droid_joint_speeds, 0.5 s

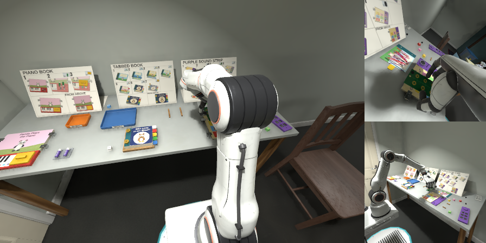R joints 1 18 99 -66 81 85, 614 -151 79, 2 -4 -100, -1 -100 4, 30, tips 23 31 157, 24 102 157, 9 64 89, -15 61 79, -31 59 72. Torso joints 370. Base. Camera 22 141 639, 70 -13 -70, -19 -98 0

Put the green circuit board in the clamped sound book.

[0.51, -0.15, 0.19, 0.21, -0.44, -0.23, 0.89, 0.001, 0.003, -0.003, -0.002, 0.001, 0.000, 0.000, 0.000, 0.000, 0.000, 0.000, 0.000, 0.000, 0.000, 0.000, 0.000, 0.000, 0.000, 0.000]
